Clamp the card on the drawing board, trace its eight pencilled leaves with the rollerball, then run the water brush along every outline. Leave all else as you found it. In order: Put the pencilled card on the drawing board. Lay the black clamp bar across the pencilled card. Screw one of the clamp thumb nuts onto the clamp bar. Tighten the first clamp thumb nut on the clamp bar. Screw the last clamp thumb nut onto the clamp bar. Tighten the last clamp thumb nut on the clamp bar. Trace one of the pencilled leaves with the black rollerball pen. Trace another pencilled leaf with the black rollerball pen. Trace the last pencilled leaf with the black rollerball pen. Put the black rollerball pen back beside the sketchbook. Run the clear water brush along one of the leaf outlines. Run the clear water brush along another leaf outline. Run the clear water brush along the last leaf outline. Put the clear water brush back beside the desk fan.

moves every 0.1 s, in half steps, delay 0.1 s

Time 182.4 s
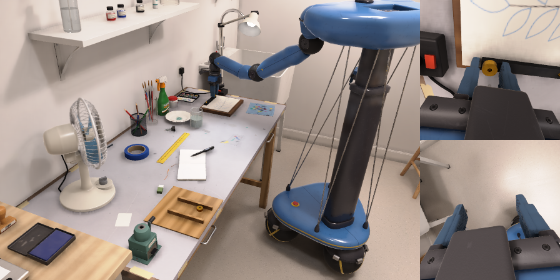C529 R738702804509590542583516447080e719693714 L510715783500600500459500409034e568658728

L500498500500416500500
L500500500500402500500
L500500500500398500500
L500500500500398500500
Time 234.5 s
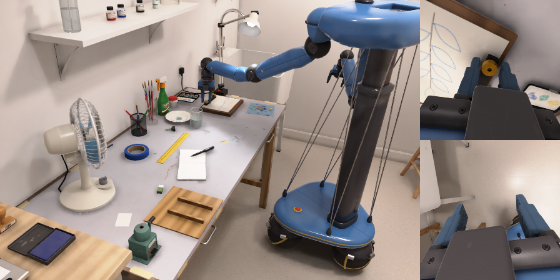C529 R705702814498590543594516471080e710693722 L499715755500600500400500509033e562652707

L500500500500546500500
L500498500500578500500
L500498500500596500500
L500498500500602500500
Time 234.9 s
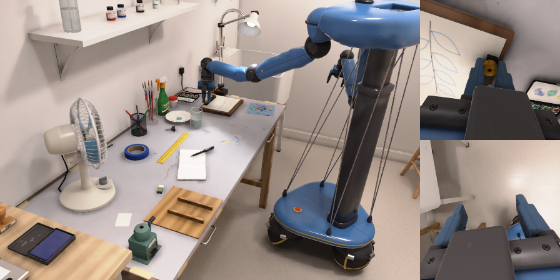C529 R705702814498590543594516471080e710693722 L499715755500600500407500536022e562652707

L500498500500604500500
L500498500500604500500
L500498500500602500500
L500498500500602500500
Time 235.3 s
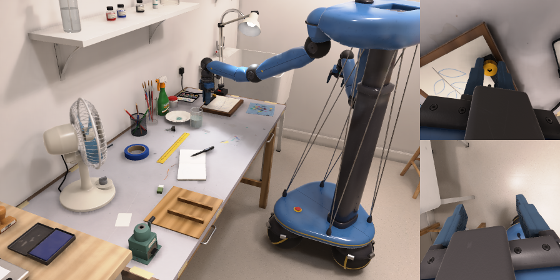C529 R705702814498590543594516471080e710693722 L499715755500600500459500591022e562652707

L500498500500604500500
L500498500500604500500
L500498500500602500500
L500498500500602500500
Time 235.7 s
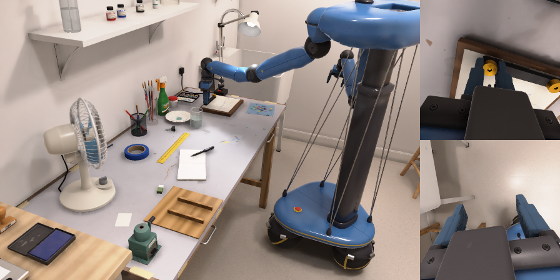C529 R705702814498590543594516471080e710693722 L499715755500600500536500593022e563652707

L500498500500604500500
L500498500500604500500
L500498500500602500500
L500498500500604500500
